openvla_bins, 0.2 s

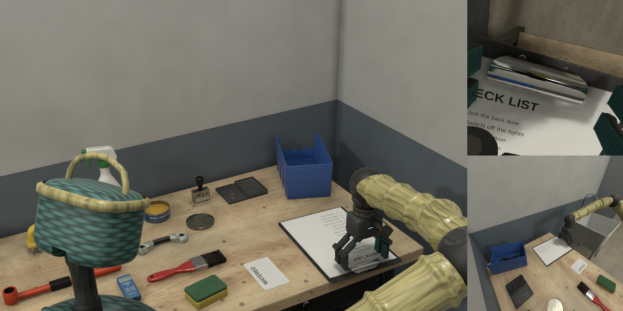R 343 279 1620, 3 90 44, -93 20 -32, 112. Camera 1013, -4 -89 -45

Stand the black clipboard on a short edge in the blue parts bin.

130 136 133 128 128 128 255
